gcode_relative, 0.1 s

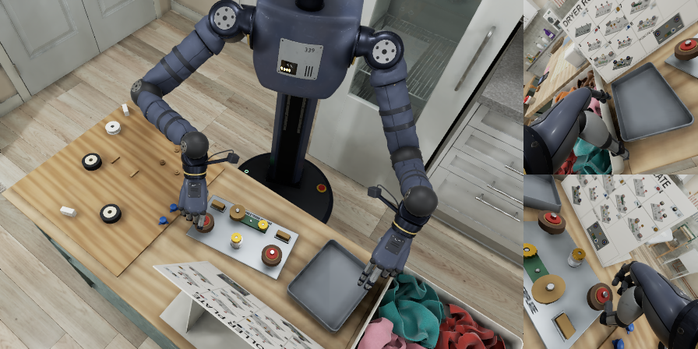R 555 -170 77, 0 0 -100, 97 22 0, 19, tips 16 22 106, 17 69 106, 6 43 73, -10 40 65, -21 39 59. L 599 310 118, 0 0 -100, -94 33 0, 96, tips 15 12 123, 24 -105 124, 6 -106 125, -10 -40 66, -21 -39 60. Base. Camera 1061 75 1075, -57 -9 -82, -23 97 5

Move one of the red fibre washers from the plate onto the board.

T1 G91 G1 X0.4 Y-0.1 Z-0.9 A0.0 B0.0 C0.0 S22.7
T1 M100 (thumb) 0.3 2.0 -0.5
